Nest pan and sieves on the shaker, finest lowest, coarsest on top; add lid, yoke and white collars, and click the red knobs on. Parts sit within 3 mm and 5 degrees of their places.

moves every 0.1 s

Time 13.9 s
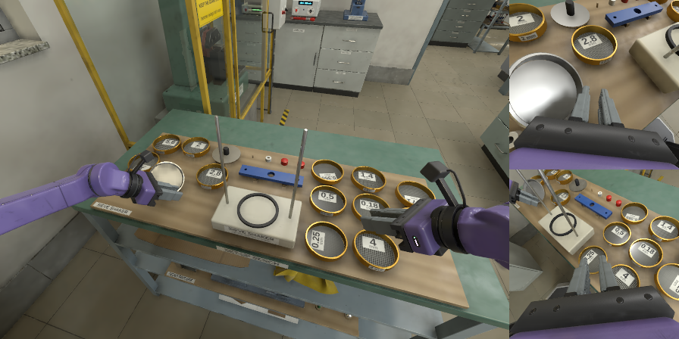C544 R560600318460571558583500556021e634570221 L443637368558571541557501418020e374572275

L500490500
L500485500
L500483500
L500487499
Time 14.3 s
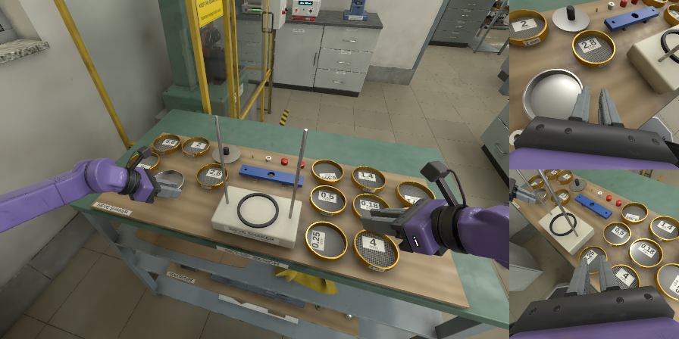C544 R560600318460571558583500556021e634570221 L443633368558571541557500418020e373573274

hold
L500496500
hold
hold
L496502508
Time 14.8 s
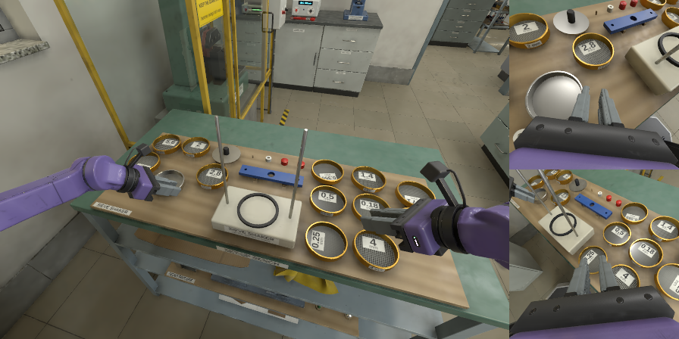C544 R560600318460571558583500556021e634570221 L443631368558571540557500418020e373573273

L492505514
L491510514
L493514510
L497515505
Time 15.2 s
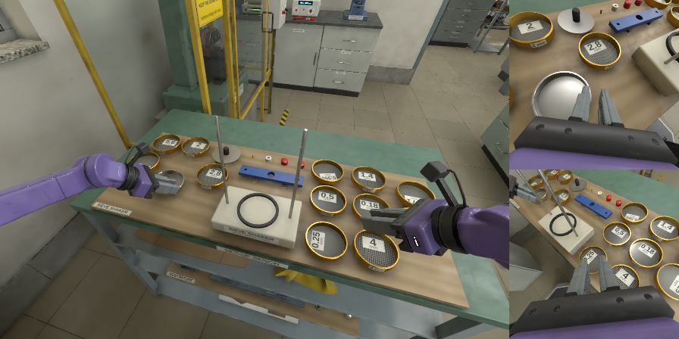C544 R560600318460571558583500556021e634570221 L441634371558571540557500418020e375571276

L499512502
L499508501500500500500
hold
hold
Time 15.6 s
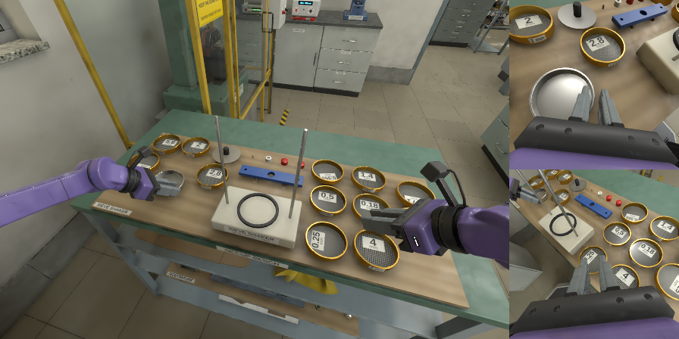C544 R560600318460571558583500556021e634570221 L441637372558571540557500418020e375571278

L500500500500500500480
hold
hold
hold
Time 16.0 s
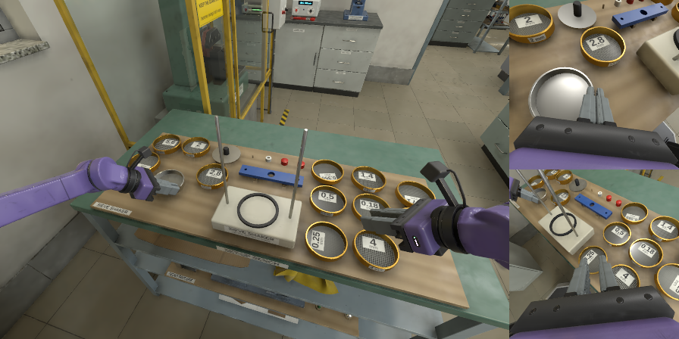C544 R560600318460571558583500556021e634570221 L441637372558571540557500418005e375571278

hold
hold
R511508505500502500500 L502485498
R523516510500503500500 L505471494500501500500
R537526517500505500500 L516465480500503500500
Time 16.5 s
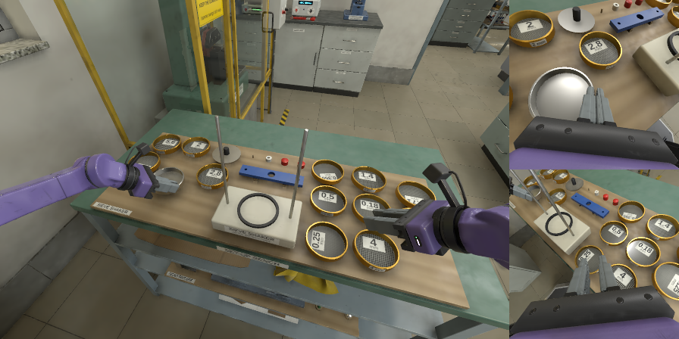C544 R564603320461571559584500555021e635571220 L442632371558571540557500418005e375571276

R547532521500507500500 L527467465500506500500
R552536523500508500500 L538476452500507500500
R554538524500509500500 L543483445500508500500
R555538525500509500500 L546489442500509500500
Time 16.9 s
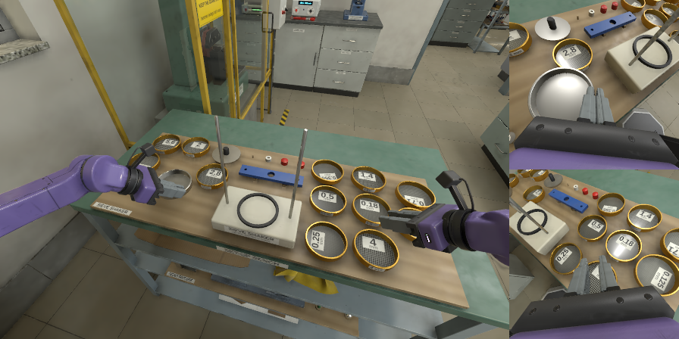C544 R580614327466571562588500548021e634576217 L452625357561571536551500414005e372575269

R555539525500508499500 L547491440500510500500
R553539524500508499500 L547492440500510500500
R549538521500507499500 L548492440500509500500
R537533516500506500500 L549492441500509500500
